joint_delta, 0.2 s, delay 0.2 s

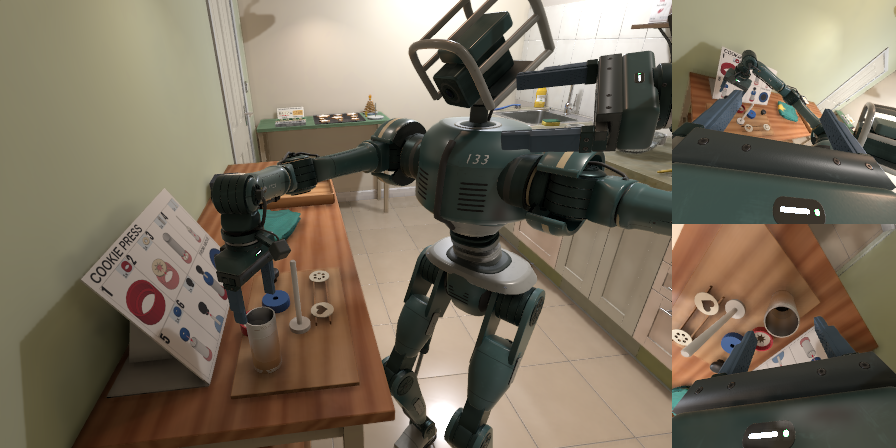R joints 90 9 -72 51 -101 103 -75, 592 -75 166, 0 1 -100, 90 44 1, 80. L joints 96 84 -50 109 -25 61 -8, 358 240 501, 32 -94 -12, -84 -34 42, 110. Torso joints 429. Base. Camera 817 449 582, -56 -70 -44, -76 65 -5

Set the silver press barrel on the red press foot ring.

R473516492533494480515500 B500500500
